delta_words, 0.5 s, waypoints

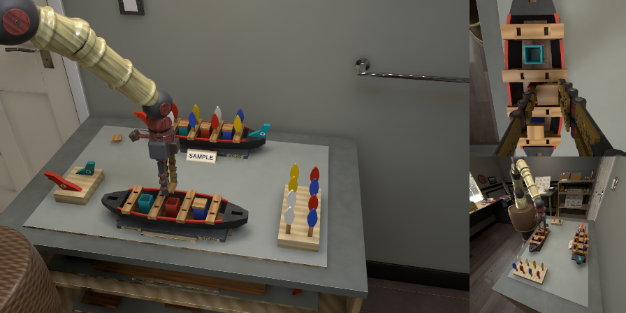R -216 826 988, -1 100 0, 15 1 99, 38. Base. Camera 966, -1 59 81, 100 1 0

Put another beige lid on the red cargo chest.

R right 12 down 8 near 29 cw 2 close 8 B500500500
